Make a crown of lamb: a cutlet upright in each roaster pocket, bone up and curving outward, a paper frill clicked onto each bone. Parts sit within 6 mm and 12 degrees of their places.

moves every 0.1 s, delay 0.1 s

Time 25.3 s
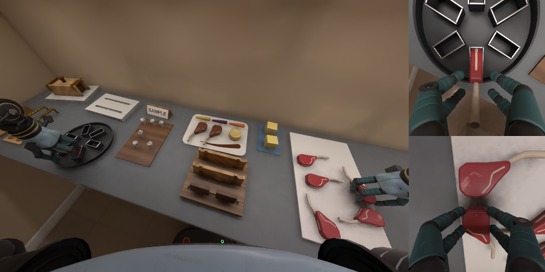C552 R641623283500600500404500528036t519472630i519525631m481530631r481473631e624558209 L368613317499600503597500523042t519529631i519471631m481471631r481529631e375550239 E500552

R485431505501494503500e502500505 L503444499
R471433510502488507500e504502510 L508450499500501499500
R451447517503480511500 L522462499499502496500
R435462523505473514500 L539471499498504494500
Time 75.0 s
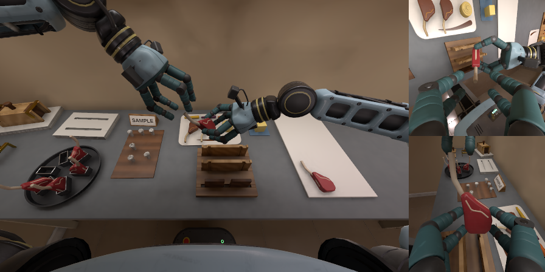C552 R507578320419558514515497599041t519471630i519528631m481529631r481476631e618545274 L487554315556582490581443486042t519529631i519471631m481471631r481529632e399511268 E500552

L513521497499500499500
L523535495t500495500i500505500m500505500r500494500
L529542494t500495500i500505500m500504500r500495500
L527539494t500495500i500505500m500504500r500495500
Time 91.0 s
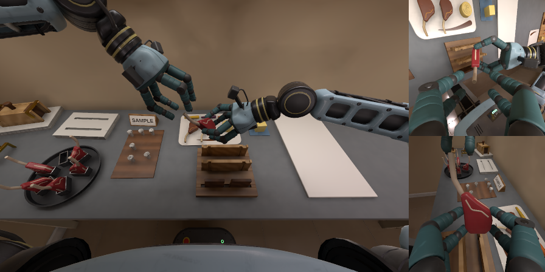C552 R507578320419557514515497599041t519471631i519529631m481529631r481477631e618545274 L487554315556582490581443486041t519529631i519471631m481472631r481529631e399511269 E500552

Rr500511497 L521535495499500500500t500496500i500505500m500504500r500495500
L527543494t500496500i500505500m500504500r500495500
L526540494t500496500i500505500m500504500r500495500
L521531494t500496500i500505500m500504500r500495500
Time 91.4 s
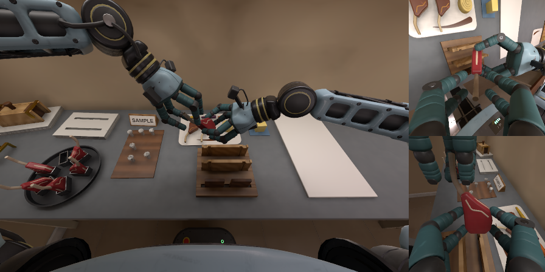C552 R507578320419558514515497599041t519471631i519529631m481529631r481477631e618545274 L494566314556582489581443486030t519523631i519477631m481477631r481522631e402512272 E500552

L512517496t500496500i500505500m500504500r500495500
Lt500496500i500505500m500504500r500495500
Lt500496500i500505500m500504500r500495500
Lt500496500i500499500m500504500r500495500
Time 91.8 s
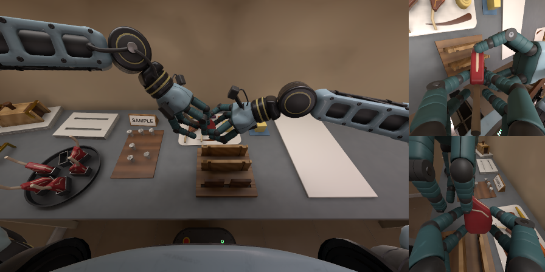C552 R507578320419557514515497599041t519471631i519529631m481529631r481477631e618545274 L498572313556582489581443486020t519518631i519482631m481481631r481517631e405512276 E500552

Lt500501500i500499500m500504500r500495500
Lm500504500r500495500
Lm500504500r500495500
Lm500504500r500495500
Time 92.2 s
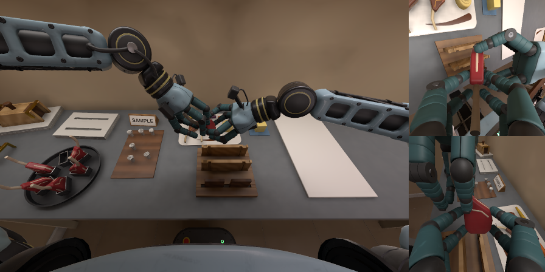C552 R507578320419557514515497599041t519471631i519529631m481529631r481477631e618545274 L498572313556582490581443486022t519519631i519481631m481486631r481511631e405512276 E500552

Lm500504500r500495500
Lm500504500r500495500
Lm500504500
Lm500504500
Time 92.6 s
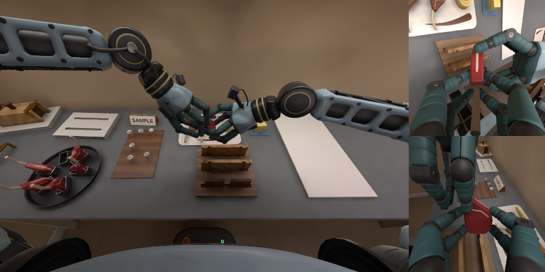C552 R507578320419557514515497599041t519471631i519529631m481529631r481477631e618545274 L498572313556582490581443486022t519519631i519481631m481490631r481505631e405512276 E500552

Lm500504500
Lm500505500
Lt500496499i500507498m500506497r500493497
Lt500492497i500514495m500511494r500486493
Lt500490496i500518493m500515491r500482490
Lt500491497i500516494m500515492r500483491
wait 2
Rt500505499i500491498m500492499r500508499
Rt500502500i500497500m500498500r500502500
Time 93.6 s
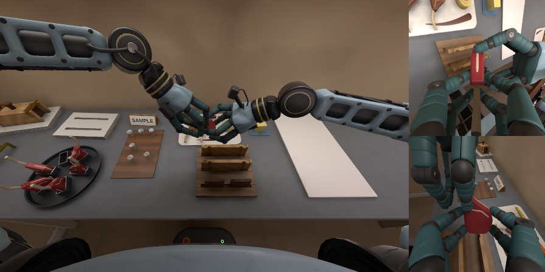C552 R507578320419557514515497599041t519471631i519529631m481529631r481477631e618545274 L498572313556582490581443486017t519517630i519484631m481493630r481504631e405512276 E500552

Rt500499500i500501500m500501500r500499500
Rt500497500i500503500m500503500r500497500
Rt500495500i500505500m500505500r500494500
Rt500491500i500508500m500509500r500486500
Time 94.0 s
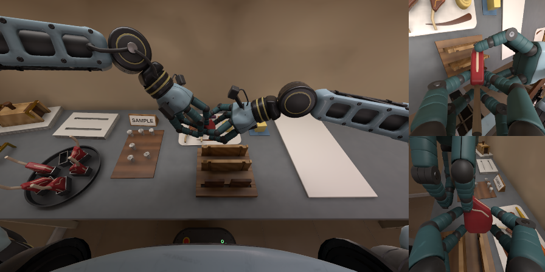C552 R507578320419557514515497599046t519469631i519531631m481531631r481474631e618545274 L498572313556582490581443486016t519517630i519484631m481493630r481504631e405512276 E500552

Rt500494500i500506500m500506500r500489500
Rt500497500m500503500
R500499498r500498500 L498499499
R503497498 L491497500e492506499
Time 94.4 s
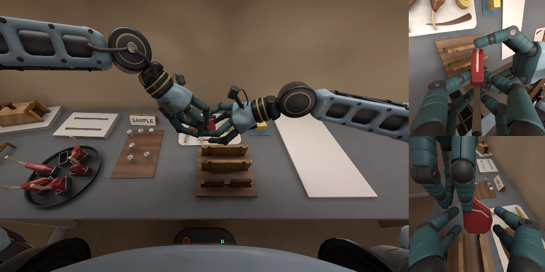C552 R507578320419557514515497599059t519462631i519537631m481537631r481463631e618545274 L498572313556582490581443486016t519517630i519484631m481493630r481504631e405512276 E500552

R508493497 L480495502499499500500
R513489496 L464494504496493501500
R517488496 L450494506492485503500
R520490496499500497500 L439497505485473506500
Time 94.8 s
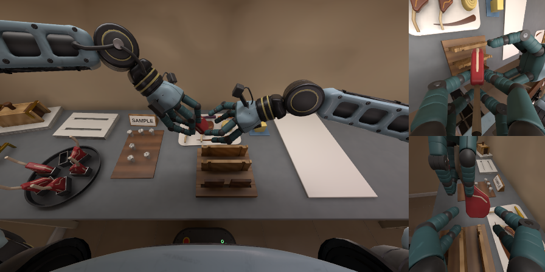C552 R510576319419557514515497599059t519462631i519538631m481537631r481463631e619545272 L491571314557582490581443491016t519517630i519484631m481493630r481504631e401514274 E500552

R522494496499500494500 L434500505479463508500
R529498496498500489500 L430503504474455509500
R537500496497500484500 L427504505472450510500
R548501496496500478500e505491487 L425505505472448510500
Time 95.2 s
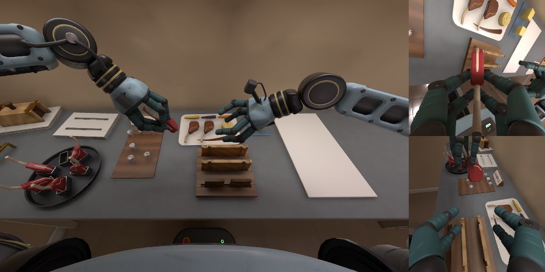C552 R518575319424564514515497599059t519462631i519538631m481537631r481463631e622545267 L469571317554584493579452539016t519517630i519484631m481493630r481504631e392516263 E500552

R556502495495500474500e504490488 L425505504472447509500
R560502494495499472500e503491490 L425505504473446509500
R562503494495500472500e502492491 L424504504473446508500
R562503495494500471500 L424504505474445508500
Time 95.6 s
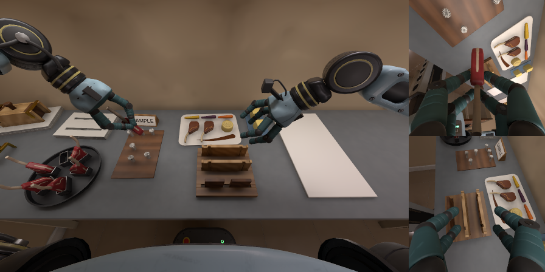C552 R537576317445583510514497599059t519462631i519538631m481537631r481463631e624543262 L444573318549587497541479589016t519517630i519484631m481493630r481504631e385520251 E500552

R562504495494500471500 L425504505475445507500e495503482
R561503495494500471500 L425505505476444507500e498499486
R559503495495500472500 L424505505477444506500e502493491
R553503495496500474500 L424505504478443506500e506487495
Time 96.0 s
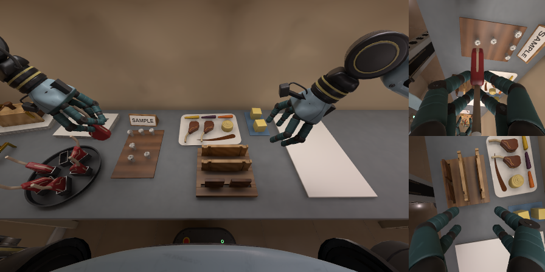C552 R558577316473596505513499599059t519462631i519538631m481537631r481463631e625541260 L418574321544590501480508598016t519517630i519484631m481493630r481504631e382522244 E500552

R546503495496500478500 L424504504478443505500e508486501
R534502496497500484500 L424504504479442505500
R522501497498500489500 L424504505480442504500
R512501499 L424504505481442503500
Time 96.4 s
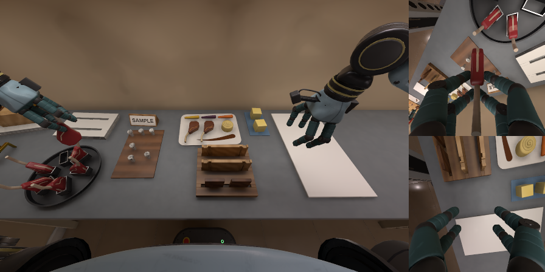C552 R573578315496600501513500599059t519462631i519538631m481537631r481463631e625541259 L393576322538592505425528560016t519517630i519484631m481493630r481504631e384518244 E500552

L424504505482442502500
L425504505484442502500
L428506504485444502500
L439512504488452502500
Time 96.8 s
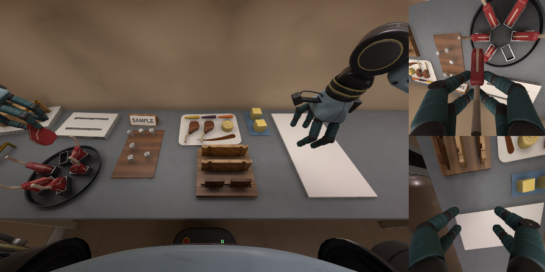C552 R576578315499600500513500599059t519462631i519538631m481537631r481463631e625541259 L368578324532594509406533494016t519517630i519484631m481493630r481504631e386518251 E500552

L453522503491462501500
L471535502495476501500
L485546501
L494550499499495501500
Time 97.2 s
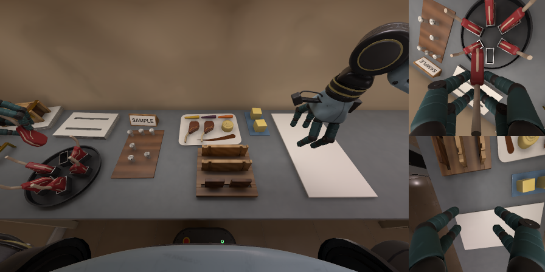C552 R576578315500600500513500599059t519462631i519538631m481537631r481463631e626541258 L352587325528595511417530454016t519517630i519484631m481493630r481504631e386524260 E500552

L499548499
L500537499
L501525499
L501512498
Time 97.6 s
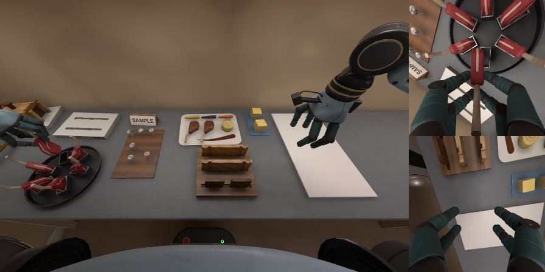C552 R576578315500600500513500599059t519462631i519538631m481537631r481463631e626541258 L351602325527595511418529452016t519517630i519484631m481493630r481504631e384530262 E500552

hold
hold
hold
L501499499
hold
